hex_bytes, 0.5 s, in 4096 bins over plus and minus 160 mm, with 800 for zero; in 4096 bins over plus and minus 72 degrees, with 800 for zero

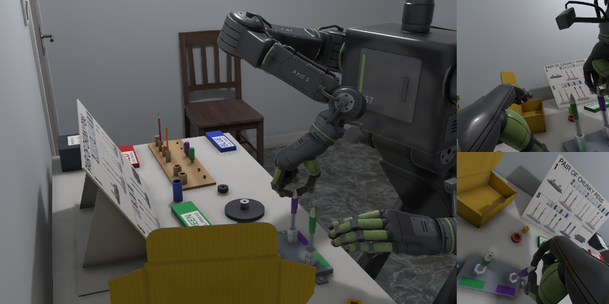R 133 479 861, 0 100 -1, -100 0 -10, 1, tips 17 35 106, 20 57 108, 7 45 63, -10 43 56, -22 42 50. L 220 478 696, -72 61 32, 69 66 30, 96, tips 15 12 123, 21 -106 124, 4 -106 125, -13 -107 122, -28 -104 102. Base. Camera 600, 0 40 92, 100 1 0

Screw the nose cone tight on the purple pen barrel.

80E7E78037FA7FFBF3FFF8198067F98008008008008008008008008008008008007FD7FE803800800800000800800800800800800800800800800800800800800800800800800
